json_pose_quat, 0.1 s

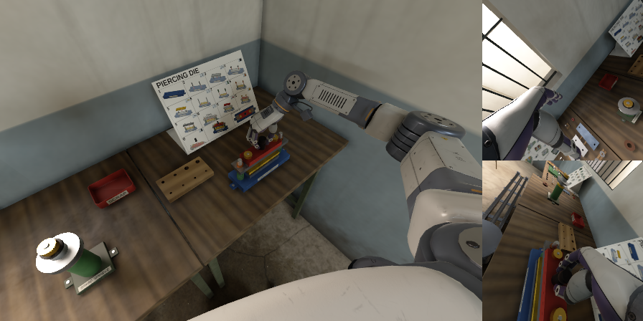R 575 -271 993, 0 -1 -100, 9 100 -1, 20, tips 14 29 124, 24 64 125, 6 64 124, -10 40 62, -21 39 56. L 357 515 1380, 0 0 -100, -100 0 0, 96, tips 15 12 123, 21 -106 124, 4 -106 125, -13 -107 122, -28 -104 102. Base. Head -20 51. Camera 121 -27 1518, 60 -22 -77, -35 -94 0
{"right": {"position": [0.575, -0.271, 0.993], "rotation": [0.000, -0.045, -0.999, 0.006], "gripper": 0.020, "thumb": [0.014, 0.029, 0.124], "index": [0.024, 0.064, 0.125], "middle": [0.006, 0.064, 0.124], "ring": [-0.010, 0.040, 0.062], "little": [-0.021, 0.039, 0.056]}, "left": {"position": [0.357, 0.515, 1.380], "rotation": [0.000, 0.707, -0.707, 0.001], "gripper": 0.096, "thumb": [0.015, 0.012, 0.123], "index": [0.021, -0.106, 0.124], "middle": [0.004, -0.106, 0.125], "ring": [-0.013, -0.107, 0.122], "little": [-0.028, -0.104, 0.102]}, "base": [0.000, 0.000, 0.000], "head": [-0.354, 0.883]}

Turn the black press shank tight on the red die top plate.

{"right": {"rotation": [0.001, -0.277, -0.961, 0.002], "gripper": 0.005, "thumb": [0.017, 0.042, 0.121], "index": [0.023, 0.055, 0.123], "middle": [0.006, 0.059, 0.123], "ring": [-0.010, 0.040, 0.059], "little": [-0.021, 0.040, 0.054]}, "left": {"position": [0.358, 0.515, 1.380], "rotation": [0.000, 0.707, -0.707, 0.000]}}
